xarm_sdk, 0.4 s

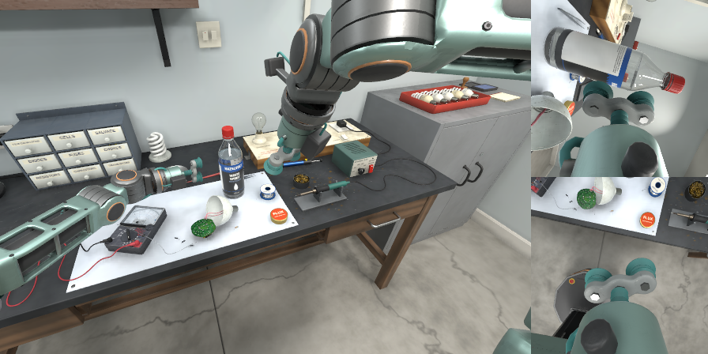R 454 -182 325, 39 7 -92, 42 -90 11, 40. L 750 -56 143, 29 -94 -15, 5 -14 99, 40. Camera 132 -31 550, 75 -28 -59, -35 -94 0
right.set_servo_cartesian([453.5, -182.1, 325.5, 173.2, -22.5, 27.7])
right.set_gripper_position(850)
left.set_servo_cartesian([750.5, -55.9, 142.6, 98.6, 0.3, 17.4])
left.set_gripper_position(850)

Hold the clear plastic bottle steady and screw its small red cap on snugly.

right.set_servo_cartesian([453.0, -182.2, 325.6, 173.1, -22.5, 27.8])
left.set_servo_cartesian([741.5, -29.5, 161.5, 106.6, 0.4, 17.1])
